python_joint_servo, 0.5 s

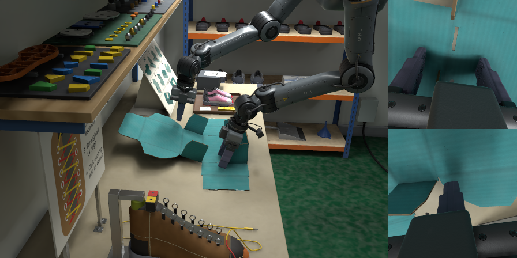R joints 32 -1 -36 48 -30 -63 -34, 558 -46 80, 17 1 -99, 98 8 17, 0. L joints -16 -9 -9 87 22 -50 -11, 374 161 19, 33 2 -94, 7 -100 0, 75. Torso joints 694. Base. Camera 330 1507 739, 10 -91 -41, -99 -12 1
right.servo_j([0.555, -0.012, -0.626, 0.838, -0.516, -1.106, -0.589])
right.gripper.move(0.000)
left.servo_j([-0.288, -0.157, -0.157, 1.521, 0.384, -0.876, -0.192])
left.gripper.move(0.075)
torso.move(0.694)
base.move(0.000, 0.000, 0.000)

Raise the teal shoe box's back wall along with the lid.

right.servo_j([0.462, 0.036, -0.636, 0.991, -0.536, -1.148, -0.546])
left.servo_j([-0.293, -0.160, -0.149, 1.494, 0.369, -0.856, -0.183])
torso.move(0.693)
